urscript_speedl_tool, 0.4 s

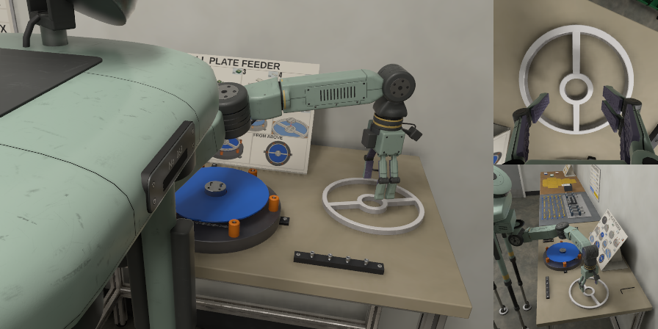R 326 526 963, 0 100 0, 16 0 -99, 88. Base. Camera 589, 2 45 89, 100 -4 0

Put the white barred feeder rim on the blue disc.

speedl(in_tool([0.000, 0.003, 0.072, 0.00, 0.00, -0.02]), a=5)
rq_move(66)
set_base([0.000, 0.000, 0.000])
